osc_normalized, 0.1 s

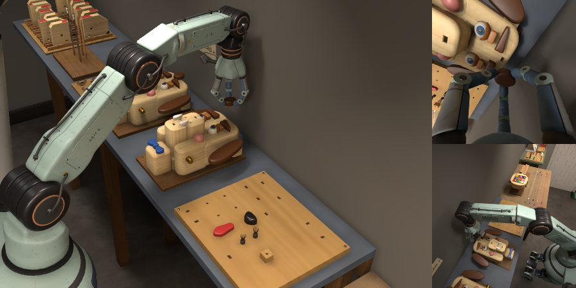R 582 233 161, -1 -1 -100, 99 13 -1, 29, tips 0 -23 146, 20 11 146, -19 11 146. Base. Camera -16 -933 957, 35 73 -59, 91 -42 2

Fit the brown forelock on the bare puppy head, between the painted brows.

[-0.001, 0.004, -0.038, 0.000, 0.000, 0.000, 0.80, 0.000, 0.000, 0.000, 0.000, 0.000, 0.000, 0.000, 0.000, 0.000, 0.000, 0.000, 0.000]
